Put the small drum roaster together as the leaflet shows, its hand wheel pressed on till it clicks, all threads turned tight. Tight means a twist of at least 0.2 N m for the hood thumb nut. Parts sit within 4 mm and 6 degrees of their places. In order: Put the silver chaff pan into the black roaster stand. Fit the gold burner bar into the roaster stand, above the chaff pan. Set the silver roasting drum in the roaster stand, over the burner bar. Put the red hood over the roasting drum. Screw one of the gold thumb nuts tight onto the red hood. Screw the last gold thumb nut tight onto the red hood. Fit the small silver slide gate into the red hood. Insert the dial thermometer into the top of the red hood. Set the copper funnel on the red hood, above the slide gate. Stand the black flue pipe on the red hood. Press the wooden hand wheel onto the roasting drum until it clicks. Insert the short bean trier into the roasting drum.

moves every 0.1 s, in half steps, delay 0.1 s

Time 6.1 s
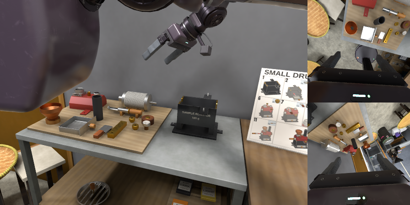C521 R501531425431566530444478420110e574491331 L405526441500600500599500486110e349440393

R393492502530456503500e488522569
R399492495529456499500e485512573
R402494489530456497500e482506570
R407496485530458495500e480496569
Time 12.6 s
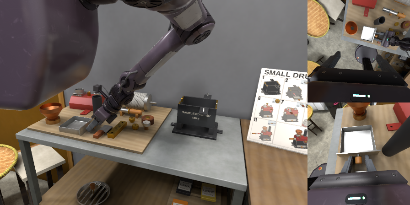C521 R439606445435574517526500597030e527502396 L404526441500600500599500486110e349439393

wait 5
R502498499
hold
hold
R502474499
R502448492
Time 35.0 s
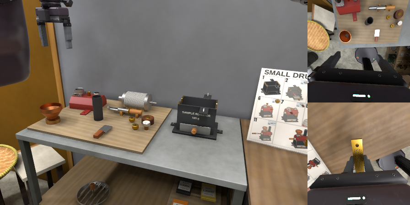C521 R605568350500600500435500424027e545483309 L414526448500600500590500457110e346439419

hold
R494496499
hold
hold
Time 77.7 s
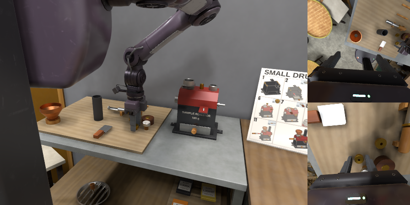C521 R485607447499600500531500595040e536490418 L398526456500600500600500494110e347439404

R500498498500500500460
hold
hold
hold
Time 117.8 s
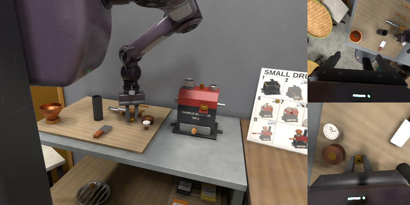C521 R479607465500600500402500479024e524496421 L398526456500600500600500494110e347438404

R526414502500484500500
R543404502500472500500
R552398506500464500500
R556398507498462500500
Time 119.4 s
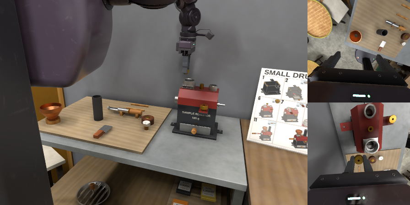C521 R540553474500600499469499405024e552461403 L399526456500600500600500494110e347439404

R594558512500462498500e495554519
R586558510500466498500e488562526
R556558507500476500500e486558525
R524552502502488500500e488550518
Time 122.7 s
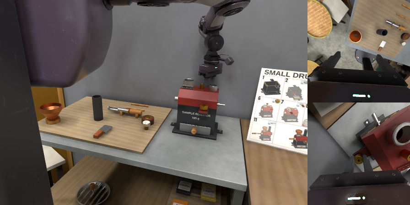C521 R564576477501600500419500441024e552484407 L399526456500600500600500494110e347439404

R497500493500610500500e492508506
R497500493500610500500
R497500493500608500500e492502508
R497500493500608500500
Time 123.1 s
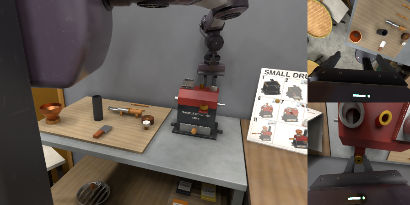C521 R564576477500600500402500521024e552487407 L399526456500600500600500494110e347439404

R497500493500606500510e491502510
R497500493500592500509
R497500493500568500500
R497500493500510500500
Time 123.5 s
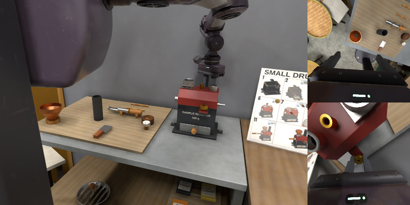C521 R564576477500600500445500584024e552486407 L399526456500600500600500494110e347439404

R497500493500452500500
R497498497502414500500
R497496497500396500500
R499498498500390500500e487482511
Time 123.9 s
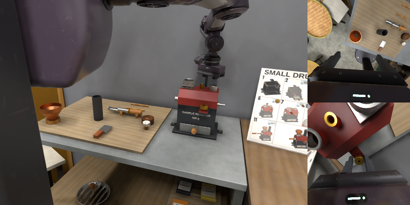C521 R564577477500600500426500568033e552486407 L399526456500600500600500494110e347439404

R499498498502388500500
R497496495500388500500
R499496496500390498500
R499498498502388500500
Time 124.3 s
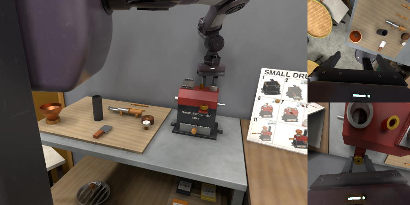C521 R564577477500600500401500489033e552482407 L399526456500600500600500494110e347440403

R497498495500388500500
R497496497500390500500
R497498497500390500490e489504512
R499498498500388500500
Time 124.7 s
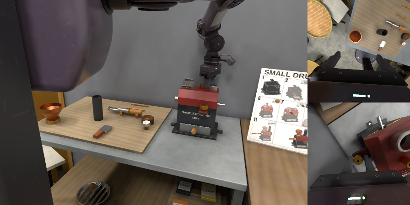C521 R564577477500600500444500417033e551479408 L399526456500600500600500494110e347440404

R499500494500396500500e490510506
R499498496502436500500
R499498494500478500500
hold
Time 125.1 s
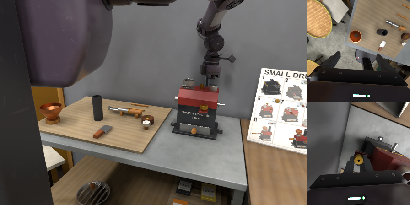C521 R564577477499600500511500401026e551479408 L399526456500600500600500494110e347439404

R499498496500502500495
hold
hold
R499498496500548500500
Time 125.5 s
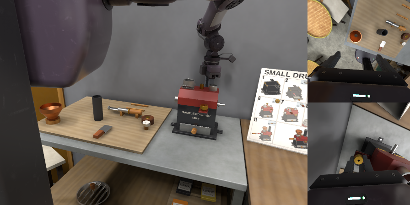C521 R564577477499600500512500401026e551479408 L399526456500600500600500494110e347439404

R499498496500596500500
R499496494500610498500
R499496494500612498500
R499496494500612500500
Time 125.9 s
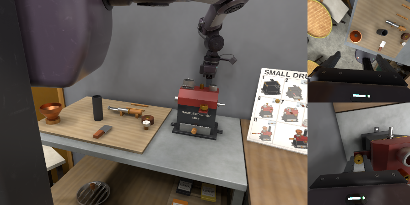C521 R564577477500600500456500410026e552482407 L399526456500600500600500494110e347439404

R499496494500612500500
R498496491500612500500
R498496491500612500500e492504506
R498496491500612500500e489498510
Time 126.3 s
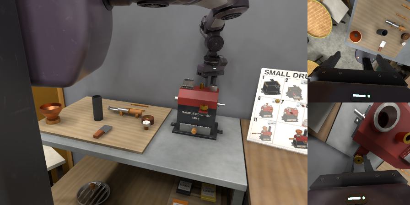C521 R564577478500600500401500486026e552486406 L399526457500600500600500494110e347438404

R498496491498612500500e487502511 Le504504507
R498496491498612500500e485502513
R498496491500610500510e492506508
R496496491500596502507e491508510
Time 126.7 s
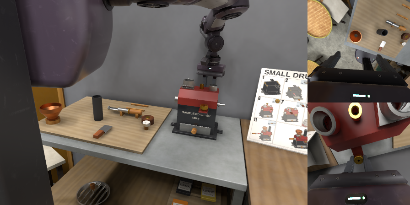C521 R565577478500600500418500557026e552486407 L399526456500600500600500494110e346439404

R496494491500570502500
R497494495500510500500
R497498497500452500500
R494498499500414500500
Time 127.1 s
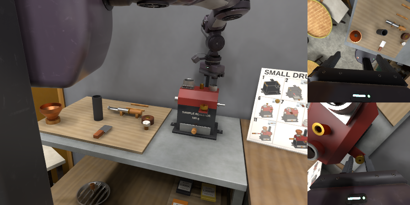C521 R565576477500600500452500588033e552487406 L399526456500600500600500494110e347439404

R496498499500394500500
R499498498500390500500
R499496496500388500500
R497496495500388500500e489482510
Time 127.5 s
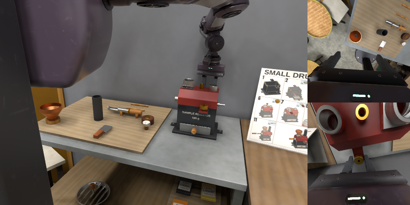C521 R565577477500600500405500532033e551485407 L399526456500600500600500494110e347439404

R497498495500388498500 Le505500505
R499496496500388498500
R497496497502390500500
R497500495500390500500e493508504
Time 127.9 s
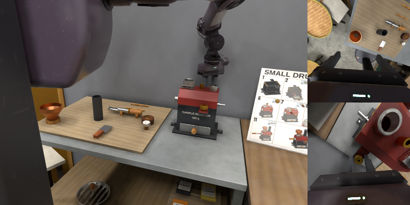C521 R565576477500600500414500448033e551479408 L399525456500600500600500494110e347439404

R499498496500388500490
R499500496500388500500e492506506
R499496498500396500500
R497498495500436500500e492510506
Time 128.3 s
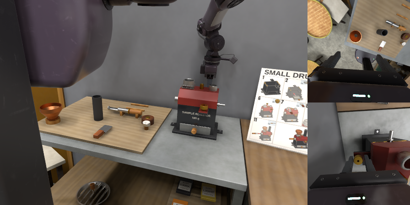C521 R565576477500600500493500400033e551479408 L399526456500600500600500494110e347439404

R497496497500478500500
hold
hold
R496498493500502500495
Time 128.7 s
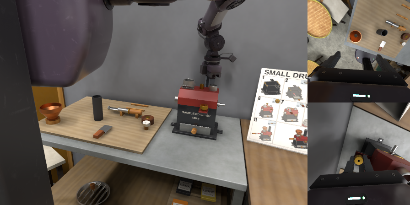C521 R565576477500600500512500401026e551479408 L399526456500600500600500494110e347439404

hold
hold
R496498493500548500500
R496498493500596500500
R496498493500612500500
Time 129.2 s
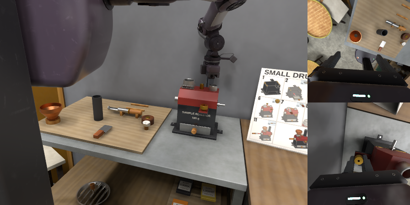C521 R565576477500600500487500401026e552480407 L399526456500600500600500494110e346439404

R496498493500616500500
R495498495500616500500
R495498495500614500500e489514510
R495498495500614500500
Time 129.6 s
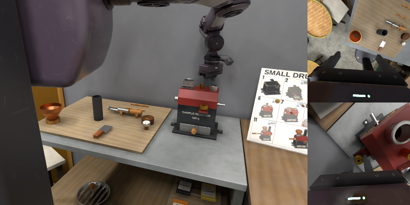C521 R565576477500600500416500445026e552485407 L399526456500600500600500494110e346439404

R495498495500614500500e490512506
R497498495500614500500
R497498495500612500500e488504506
R497498495500612500500e490496508
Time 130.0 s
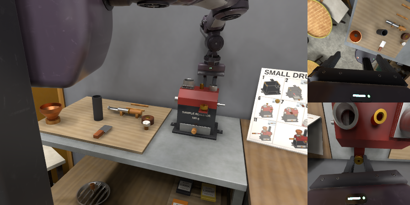C521 R564576477500600500404500529026e552487407 L399526456500600500600500494110e347439404

R497498495500610500510
R497498495500596500507
R497498493500570500500
R497498493500512500500
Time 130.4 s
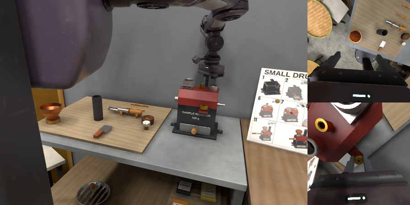C521 R564577477500600500451500587033e552487407 L399526456500600500600500494110e347439404

R497498495502452500500e494490507
R497498497502414500500
R499498498500396500500
R497498497500390500500
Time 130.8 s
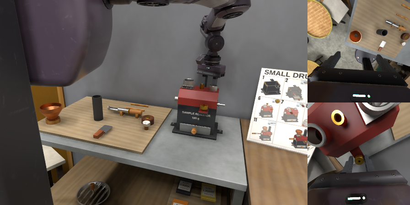C521 R564577477500600500420500561033e553486406 L399526456500600500600500494110e347438404

R497496497500388500500
R499496496500388498500e491482510
R497498495500388500500
R499496496500388500500
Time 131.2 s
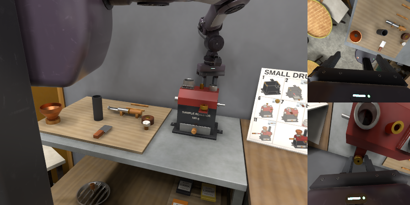C521 R564577477500600500402500479033e552482407 L399526456500600500600500494110e347439404

R499498498500388500500
R497498497500388500500
R497498495500388500490e492498508
R499496496502388500500e494508501
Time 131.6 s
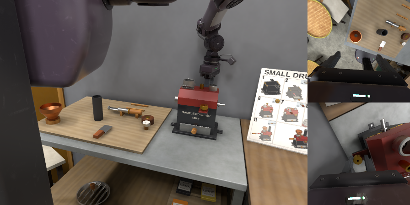C521 R564577477500600499453499412033e551479408 L399526456500600500600500494110e347439404

R499498496502396500500
R499498496500436500500
R499498498500478498500
R497498493
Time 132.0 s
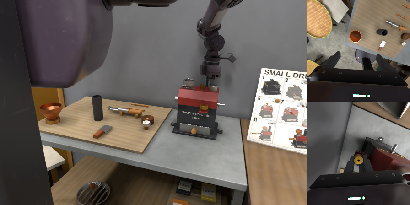C521 R564576477500600500512500401025e551478408 L399526456500600500600500494110e347439404

hold
hold
hold
hold
R497498493500548500500
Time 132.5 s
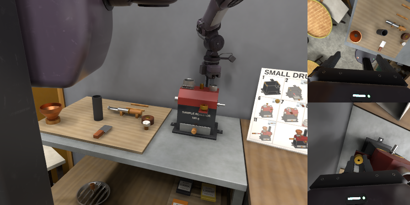C521 R564576477500600500512500401025e551478407 L399526456500600500600500494110e347439404

R497498493500596500500
R497498493500612502500
R498498491500614502500
R498498491500614500500
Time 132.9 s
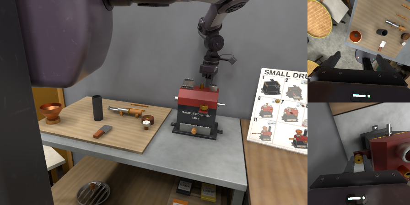C521 R564576477500600500448500415025e552481407 L399526456500600500600500494110e346439404

R498498491498612500500
R498498491500612502500
R498498491500612502500e490510506
R498498491498612500500e487506511
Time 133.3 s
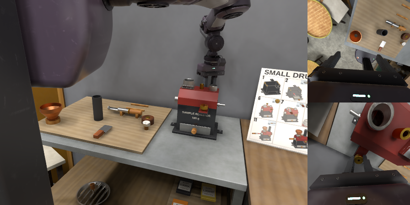C521 R564577478500600501401500483025e553486406 L399526456500600500600500494110e346439404

R498498491498614500500e487506511
R496498491500612500500e492504506
R496498491500610502508e492502508
R496498491500596502500e491508510
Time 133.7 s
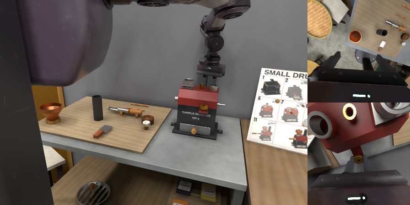C521 R565577477500600501422500563025e553486406 L399526457500600500600500494110e346438404

R496498491498572500500
R497498493500514500500
R497498495500454500500
R497498497500416500500
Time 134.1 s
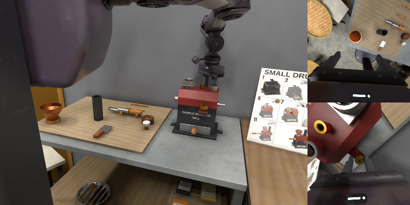C521 R565577477500600500444500583033e553487406 L399526456500600500600500494110e347439404

R496498499500396500500
R497498497500390500500e489482514
R497496495500390500500
R499496496500390500500
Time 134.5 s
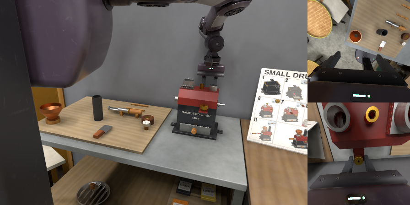C521 R564577477500600500402500519033e552484407 L399526456500600500600500494110e347439404

R499498496500390500500
R499498496500390500500
R499498496500390500500
R497498497502390500500
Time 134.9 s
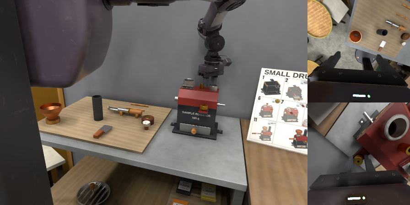C521 R564577477499600500421499439033e551480407 L399526456500600500600500494110e347439404

R497498497502390500490e492502506
R499496496500390498500
R499498496500396498500e492512506
R499498498500436500500
